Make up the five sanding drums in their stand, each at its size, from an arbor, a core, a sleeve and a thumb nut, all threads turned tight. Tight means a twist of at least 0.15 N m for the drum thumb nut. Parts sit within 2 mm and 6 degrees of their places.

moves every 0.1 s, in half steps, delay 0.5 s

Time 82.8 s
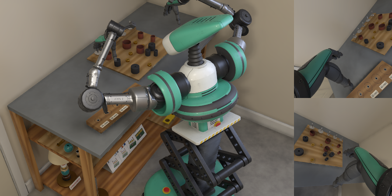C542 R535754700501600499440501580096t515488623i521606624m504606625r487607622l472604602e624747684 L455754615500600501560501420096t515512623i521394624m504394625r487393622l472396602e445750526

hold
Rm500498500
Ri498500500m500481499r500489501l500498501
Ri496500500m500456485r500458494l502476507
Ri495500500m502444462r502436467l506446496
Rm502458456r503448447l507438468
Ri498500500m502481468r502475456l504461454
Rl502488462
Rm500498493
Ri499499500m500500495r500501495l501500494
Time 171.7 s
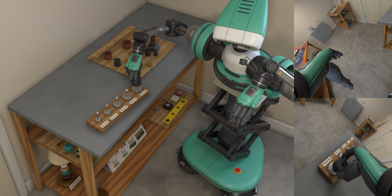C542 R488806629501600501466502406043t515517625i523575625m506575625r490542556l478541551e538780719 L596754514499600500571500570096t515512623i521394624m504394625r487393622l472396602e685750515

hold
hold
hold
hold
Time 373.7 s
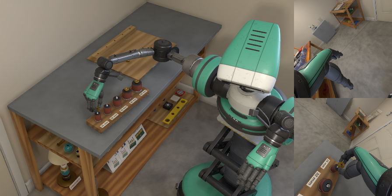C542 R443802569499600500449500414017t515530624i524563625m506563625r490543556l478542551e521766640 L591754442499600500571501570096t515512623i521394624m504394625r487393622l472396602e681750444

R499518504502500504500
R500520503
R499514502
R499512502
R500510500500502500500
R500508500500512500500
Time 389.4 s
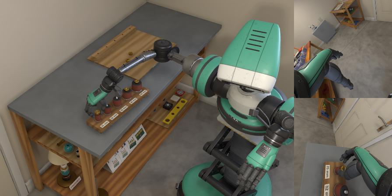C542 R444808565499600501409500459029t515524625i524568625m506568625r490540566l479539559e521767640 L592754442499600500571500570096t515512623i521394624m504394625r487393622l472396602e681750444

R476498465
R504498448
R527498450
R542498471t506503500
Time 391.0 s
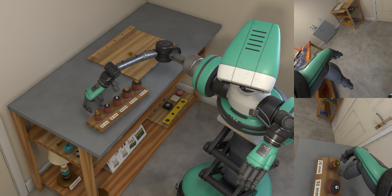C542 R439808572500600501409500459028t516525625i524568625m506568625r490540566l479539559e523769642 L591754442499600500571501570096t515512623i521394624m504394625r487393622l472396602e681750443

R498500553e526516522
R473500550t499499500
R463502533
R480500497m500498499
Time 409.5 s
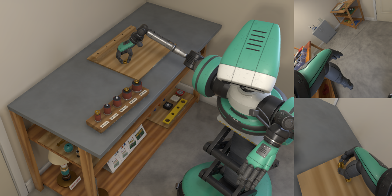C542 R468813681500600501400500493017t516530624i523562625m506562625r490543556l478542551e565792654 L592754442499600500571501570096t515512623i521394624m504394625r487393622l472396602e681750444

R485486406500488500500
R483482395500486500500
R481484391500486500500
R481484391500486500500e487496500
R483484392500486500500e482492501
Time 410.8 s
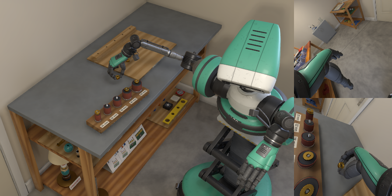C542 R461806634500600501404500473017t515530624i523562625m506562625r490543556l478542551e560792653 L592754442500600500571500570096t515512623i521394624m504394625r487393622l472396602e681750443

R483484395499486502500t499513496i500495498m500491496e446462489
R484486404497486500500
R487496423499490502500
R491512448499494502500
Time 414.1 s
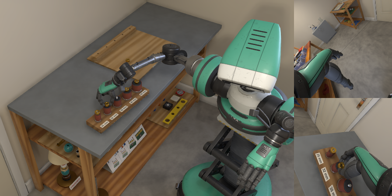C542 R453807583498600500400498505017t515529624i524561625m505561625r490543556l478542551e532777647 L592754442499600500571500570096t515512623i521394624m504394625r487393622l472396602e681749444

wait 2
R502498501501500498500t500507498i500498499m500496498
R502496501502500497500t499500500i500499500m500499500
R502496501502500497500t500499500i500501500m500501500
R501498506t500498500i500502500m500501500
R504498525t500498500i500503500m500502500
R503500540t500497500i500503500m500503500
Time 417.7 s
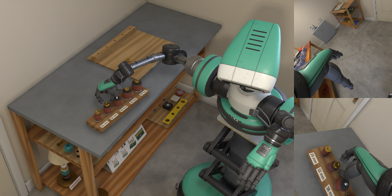C542 R451807586500600501400500510027t515526624i524568625m506568625r490540565l479539559e531776647 L592754442499600500571501570096t515512623i521394624m504394625r487393622l472396602e681750444

R503502557t499499500
R481502548e519506512
R467502518e491484498
R464500481e466474482
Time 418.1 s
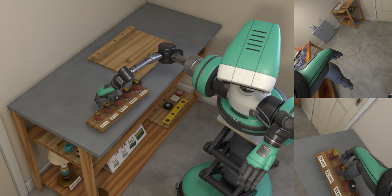C542 R453807578500600502400500510028t515525624i524568625m506568625r490540565l479539559e527774645 L591754442500600500571500570096t515512623i521394624m504394625r487393622l472396602e681750444

R477498453e460470477
R497498443
R521500456t505504500
R534498481t505506500
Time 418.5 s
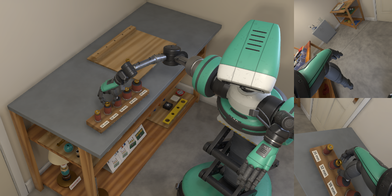C542 R454807587500600501400500510028t515525624i524569626m506568625r490540566l479539559e534779648 L592754442499600500571500570096t515512623i521394624m504394625r487393622l472396602e681750444

R536502522t501502500
R526500549
R503502557
R483502547t500499500
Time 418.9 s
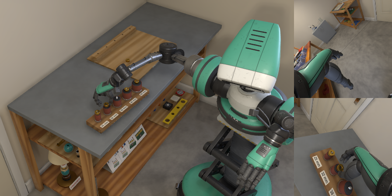C542 R450807581500600502400500510032t511521625i524568626m506568625r490540566l479539559e527773645 L592754442499600500571501570096t515512623i521394624m504394625r487393622l472396602e681750444

R467502518
R463498483
R476498452
R497498443
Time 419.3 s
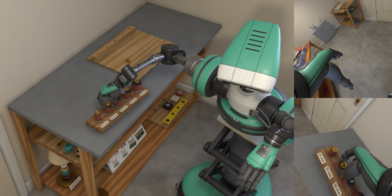C542 R456806582499600501400499510030t515526625i524568626m507573626r490540566l479539559e532777647 L591754442500600500571500570096t515512623i521394624m504394625r487393622l472396602e681750444

R521500456t505504500
R536500482t505506499
R537502520t501502500e530522517
R524500548e544528525
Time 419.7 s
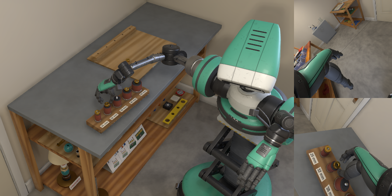C542 R451807586500600501400500510028t515525625i524568626m506568625r490540566l479539559e531777646 L592754442499600500571501570096t515512623i521394624m504394625r487393622l472396602e681750444

R503502557
R481502548
R467502518
R463498483
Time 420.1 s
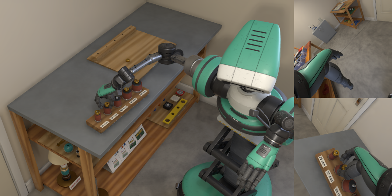C542 R453807578500600502400500510028t515525625i524568626m506568625r490540566l479539559e527774644 L591754442500600500571500570096t515512623i521394624m504394625r487393622l472396602e681750444

R477498453
R497498443
R521498456t505503499
R534500481t505506499
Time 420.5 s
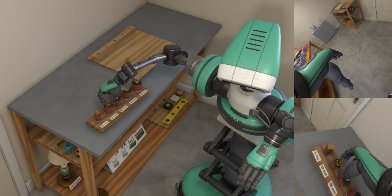C542 R454807587500600501400500510028t516526625i524569626m506568625r490540566l479539559e534779648 L592754442499600500571501570096t515512623i521394624m504394625r487393622l472396602e681749444

R537502520t501502500
R525500546
R503502557t499499500e536524519
R481502548e519508512
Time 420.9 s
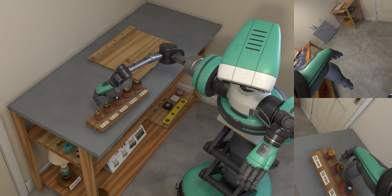C542 R450807581500600502400500510032t511521625i524568626m506568625r490540566l479539559e527774645 L592754442499600500571501570096t515512623i521394624m504394625r487393622l472396602e681749444

R467502518
R463498483
R477498453
R497498443
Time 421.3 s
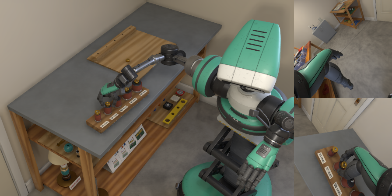C542 R456807582499600501400499510030t516526625i524568626m507574627r490540566l479539559e532778647 L591754442500600500571500570096t515512623i521394624m504394625r487393622l472396602e681749444

R521498456t505503500
R536500482t506506500
R536502522t502502500
R524500548
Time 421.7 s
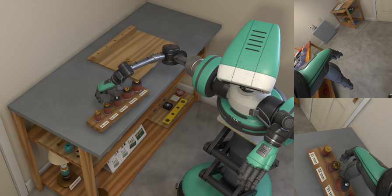C542 R451807586500600501400500510028t514525624i524568626m506568625r490540566l479539559e531777647 L592754442499600500571501570096t515512623i521394624m504394625r487393622l472396602e681750443

R503502557t499499500
R483502547e517510508
R467502518e491484498
R463498483
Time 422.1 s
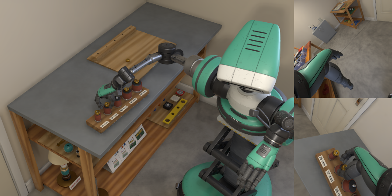C542 R454807578500600502400500510028t515525624i524568626m506568625r490540566l479539559e528774645 L591754442500600500571500570096t515512623i521394624m504394625r487393622l472396602e681750443

R477500453
R495498444
R502498457t505503500
Rt506506500
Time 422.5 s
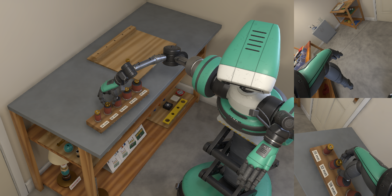C542 R454807587500600501400500510028t515525624i524569626m506568625r490540566l479539559e534779648 L592754442499600500571500570096t515512623i521394624m504394625r487393622l472396602e681750443

Rt502503500
Rt500501500
hold
hold
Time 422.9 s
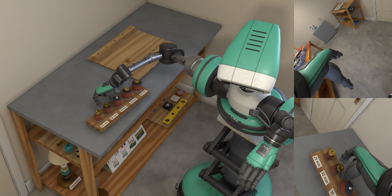C542 R450807581500600502400500510033t511520625i524568626m506568625r490540566l479539559e527773645 L592754442499600500571501570096t515512623i521394624m504394625r487393622l472396602e681750443

R520500497
R537500500
R538500523
R524500548
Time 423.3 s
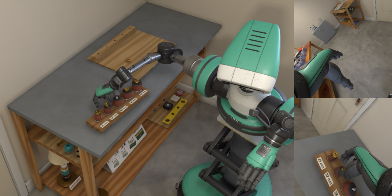C542 R450807578500600502400500510027t516526625i524568626m506568625r490540566l479539559e526772644 L591754442499600500571500570096t515512623i521394624m504394625r487393622l472396602e681750443

R501502556
R483504547
R467502518
R463498483
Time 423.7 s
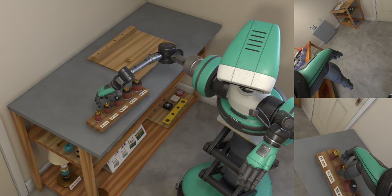C542 R454807578500600501400500510027t515526625i524568626m506568625r490540566l479539559e528774645 L591754442500600500571500570096t515512623i521394624m504394625r487393622l472396602e681750443

R476498452
R497500443
R521500456
R535500483t505506499
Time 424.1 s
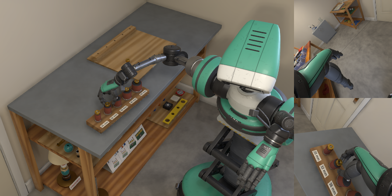C542 R454807587500600501400500510028t515526625i524569626m506568625r490540566l479539559e534779648 L591754442499600500571500570096t515512623i521394624m504394625r487393622l472396602e681750443

R536500522t501502500e531520518
R525498546
R503502557t500499500
R483504547
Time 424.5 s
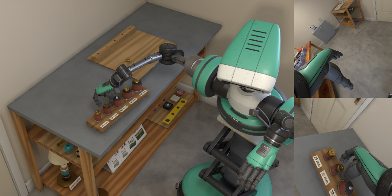C542 R450807581500600502400500510032t511521625i524568626m506568625r490540566l479539559e527774644 L592754442499600500571501570096t515512623i521394624m504394625r487393622l472396602e681750443

R467502518
R462498481
R477498453
R499498444
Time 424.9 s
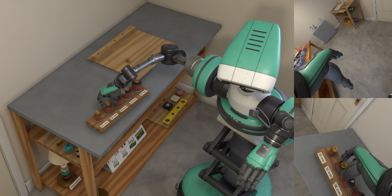C542 R456807582499600501400499510030t515526625i524568626m507573627r490540566l479539559e532777647 L591754442499600500571501570096t515512623i521394624m504394625r487393622l472396602e681749444

R521498456t505504500
R534500481t505506500
R537502520t501502500
R526500549e545530526
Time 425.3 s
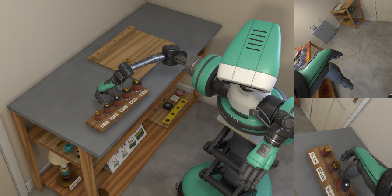C542 R451808586500600501400500510028t515525624i524568626m506568625r490540566l479539559e531777646 L592754442499600500571501570096t515512623i521394624m504394625r487393622l472396602e681749444

R501502558t499499500e536524519
R481502548e517512508
R468502516
R464498481
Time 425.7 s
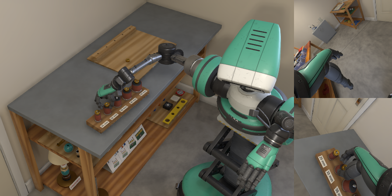C542 R453808578500600502400500510028t515525624i524568626m506568625r490540566l479539559e528774644 L591754442500600500571500570096t515512623i521394624m504394625r487393622l472396602e681749444

R477500453
R497498443
R521498456t505503500
R533500482t505506500
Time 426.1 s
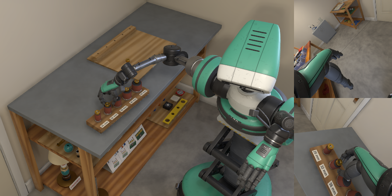C542 R454808587500600501400500510028t515525624i524569626m506568625r490540566l479539559e534779648 L592754442499600500571500570096t515512623i521394624m504394625r487393622l472396602e681750443

R536500522t501502500
R525500546
R503502557
R481502548e519506512
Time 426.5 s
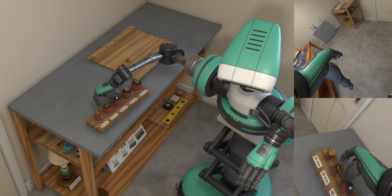C542 R450808581500600502400500510032t511521625i524568626m506568625r490540566l479539559e528774645 L592754442499600500571501570096t515512623i521394624m504394625r487393622l472396602e681750444

R467502518e491486498
R464500481
R477498453
R497500443
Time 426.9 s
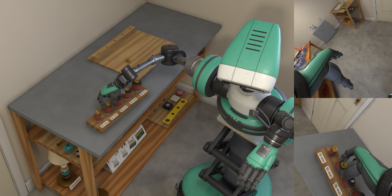C542 R456807582499600501400499510030t516526625i524568626m507573626r490540566l479539559e532778647 L591754442500600500571500570096t515512623i521394624m504394625r487393622l472396602e681750444

R521498456
R534500481t505505499
R536500522t501501500
R524500548
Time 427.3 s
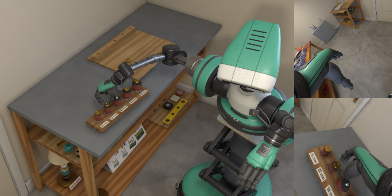C542 R451808586500600501400500510027t515526625i524568626m506568625r490540566l479539559e531777647 L592753442499600500571501570096t515512623i521394624m504394625r487393622l472396602e681750444

R503504557
R483504547
R468502519
R463498483
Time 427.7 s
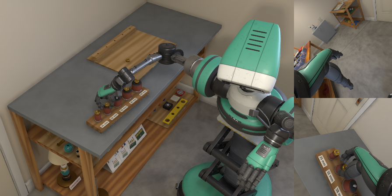C542 R453808578500600502400500510028t515525625i524568626m506568625r490540566l479539559e528774645 L591754442500600500571500570096t515512623i521394624m504394625r487393622l472396602e681750444

R476498455
R497498443
R521498456e486480495
R536500482t505506499
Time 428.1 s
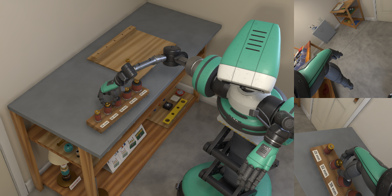C542 R454808587500600501400500510029t515525625i524569626m506568625r490540566l479539559e534780648 L592754442499600500571500570096t515512623i521394624m504394625r487393622l472396602e681750444

R537502520t501502499
R524500548
R503502557
R481502548
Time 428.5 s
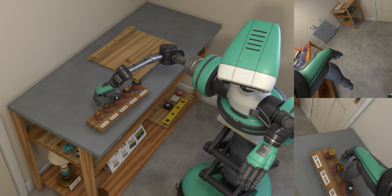C542 R450808581500600502400500510032t511521625i524568626m506568625r490540566l479539559e528775644 L592754442499600500571501570096t515512623i521394624m504394625r487393622l472396602e681750444

R468502519m500497499
R463500483
R477498453m500501500
R497498443
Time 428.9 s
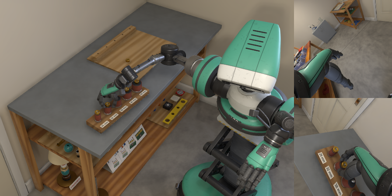C542 R456808582499600501400499509030t515526624i524568626m507574627r490540566l479539559e532778647 L592754442499600500571500570096t515512623i521394624m504394625r487393622l472396602e681750444

R521498456t505504500m500501500
R533498482t505505500
R536500522t501501500e531522518
R526500549
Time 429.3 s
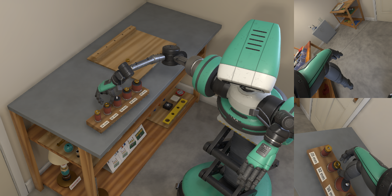C542 R451808586500600501400500510027t515526624i524568626m506568625r490540566l479539559e531778646 L592754442499600500571501570096t515512623i521394624m504394625r487393622l472396602e681750444

R503502557
R484502545m499494499
R481502508
R489498472500498500500m500499500
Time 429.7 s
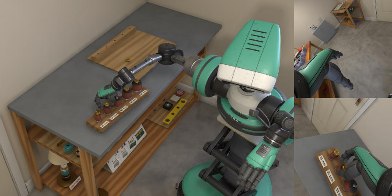C542 R453808578500600502400500510028t515525624i524568626m506569625r490540566l479539559e528775644 L591754442500600500571500570096t515512623i521394624m504394625r487393622l472396602e681750444

R494498468500488500500
R498498486500476500500
R501500498500468500500
R502498501500464500500
